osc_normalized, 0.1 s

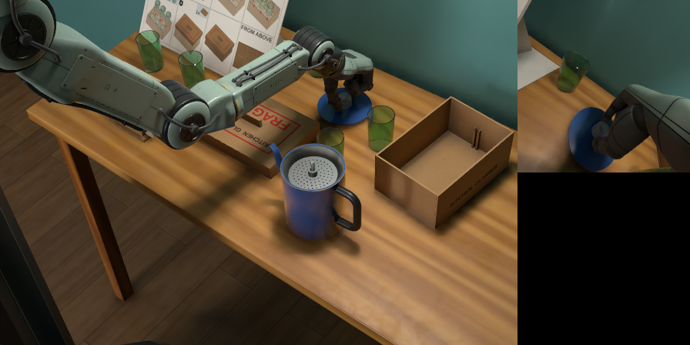R 625 424 33, 0 0 -100, 77 64 0, 16, tips 19 30 149, 20 78 150, 8 52 89, -14 48 80. Base. Camera 370 -952 1295, 2 69 -73, 99 -12 -9

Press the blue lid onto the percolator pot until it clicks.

[0.000, 0.002, 0.006, 0.000, 0.000, 0.000, 1.00, 0.003, 0.035, -0.012, 0.004, -0.032, -0.014, 0.000, 0.000, 0.000, 0.000, 0.000, 0.000, 0.000, 0.000, 0.000]
